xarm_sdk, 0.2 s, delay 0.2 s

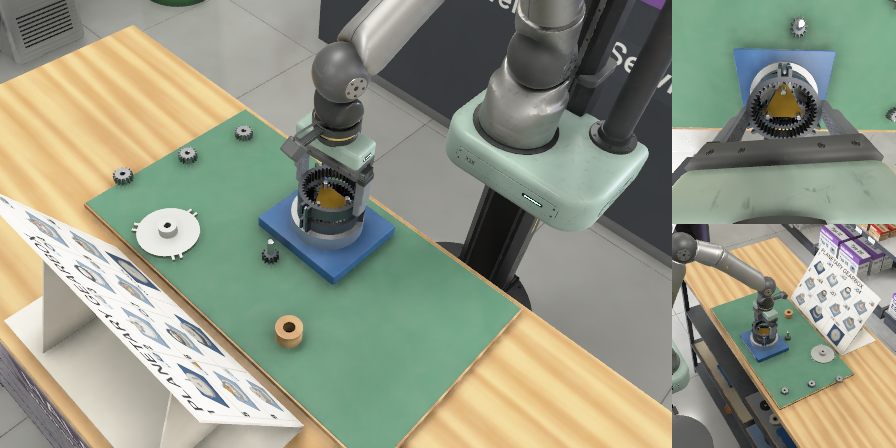R 475 -86 112, -1 0 -100, 10 -99 0, 99. Camera 1027 360 866, -51 -40 -76, -68 73 8
arm.set_servo_cartesian([474.7, -85.5, 111.8, 180.0, 0.6, 5.9])
arm.set_gripper_position(768)

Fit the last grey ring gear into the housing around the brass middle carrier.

arm.set_servo_cartesian([474.7, -85.5, 101.4, 180.0, 0.4, 5.9])
arm.set_gripper_position(690)
